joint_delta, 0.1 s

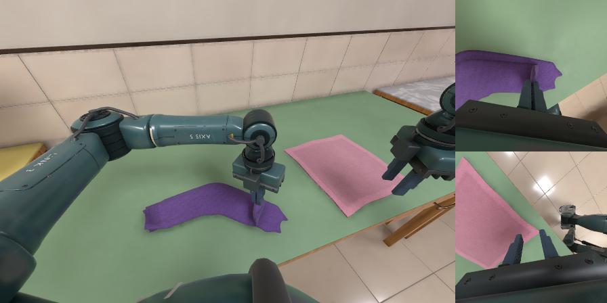R joints 100 63 -92 105 -84 95 -49, 441 -315 954, -1 -1 -100, -100 -1 1, 34. L joints 82 18 -86 101 -94 88 -118, 396 -13 878, -4 -10 -99, -36 -93 11, 3. Torso joints 334. Base. Camera 113 15 1271, 75 14 -65, 18 -98 0

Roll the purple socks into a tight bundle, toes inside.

L458586542513540446411502
